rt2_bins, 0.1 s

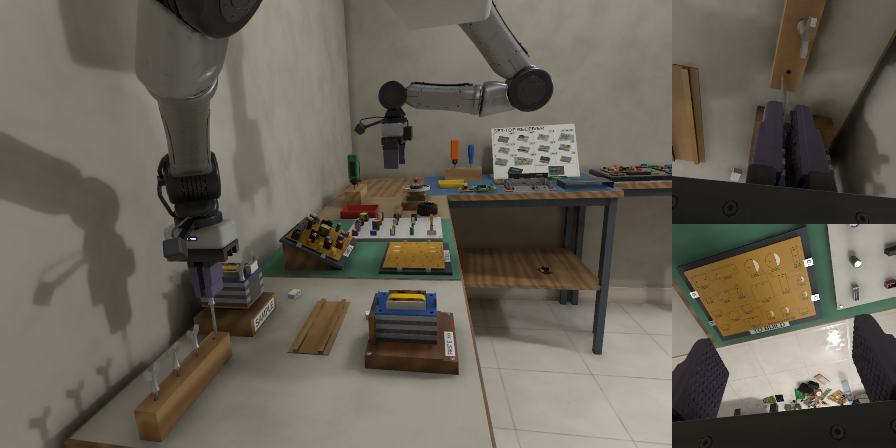R 143 -260 253, 0 0 -100, 1 -100 0, 94. L 335 353 136, 1 0 -100, 99 12 1, 7. Base. Camera -59 857 379, 32 -92 -25, -95 -31 -7

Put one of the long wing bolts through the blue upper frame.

0 128 128 128 128 128 128 0 113 123 132 127 128 145 254 128 128 128
